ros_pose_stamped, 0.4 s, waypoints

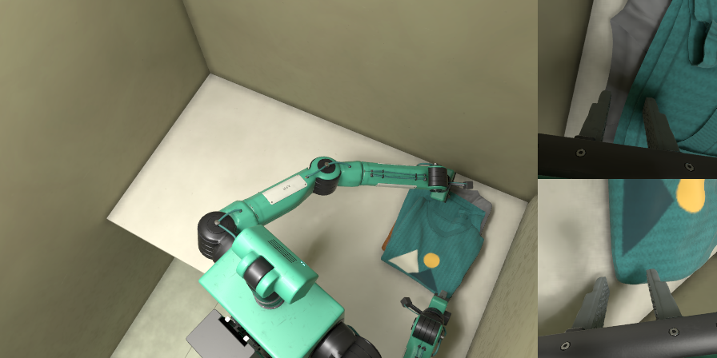R 457 -306 54, 68 11 -73, 69 23 68, 42. L 792 -92 64, 41 -15 -90, -88 -33 -34, 36. Base. Camera -40 -313 1792, 23 39 -89, 69 -71 -13
right_pose: {position: {x: 0.4571, y: -0.3060, z: 0.0539}, orientation: {x: 0.558, y: 0.742, z: 0.269, w: 0.255}}
right_gripper: {position: 0.0420}
left_pose: {position: {x: 0.7922, y: -0.0918, z: 0.0637}, orientation: {x: -0.786, y: 0.577, z: -0.213, w: 0.062}}
left_gripper: {position: 0.0359}
base: {forward: 0.0000, left: 0.0000, turn_left: 0.000}

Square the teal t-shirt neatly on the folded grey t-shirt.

right_pose: {position: {x: 0.4403, y: -0.3001, z: 0.0702}, orientation: {x: 0.562, y: 0.741, z: 0.273, w: 0.246}}
left_pose: {position: {x: 0.7928, y: -0.0918, z: 0.0582}, orientation: {x: -0.786, y: 0.577, z: -0.214, w: 0.064}}
left_gripper: {position: 0.0362}
base: {forward: 0.0000, left: 0.0001, turn_left: 0.000}
